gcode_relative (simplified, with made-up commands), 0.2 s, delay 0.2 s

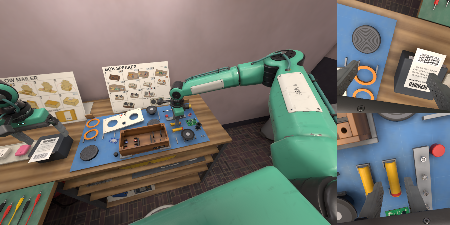R 572 -217 51, 0 0 -100, 100 -8 0, 34. L 537 343 181, -1 0 -100, 0 100 0, 110. Base. Camera 133 -25 577, 68 -23 -70, -32 -95 0

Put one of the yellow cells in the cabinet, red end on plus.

T1 G91 G1 X-0.3 Y-0.3 Z-9.5
